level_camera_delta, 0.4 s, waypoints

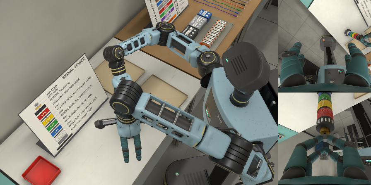R -47 1052 705, 25 77 -59, 92 0 40, 8, tips 18 -11 130, 19 13 130, -19 4 130, -19 -6 130. L -31 816 415, 0 100 0, -19 0 98, 112, tips 19 66 131, 19 -66 131, -19 -66 131, -19 66 131. Base. Camera 1331, 0 81 59, 100 0 0

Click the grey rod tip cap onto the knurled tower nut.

R500498501500500500492t500505498i500492497m500492496r500508496 L500500500500500500500 B500500500
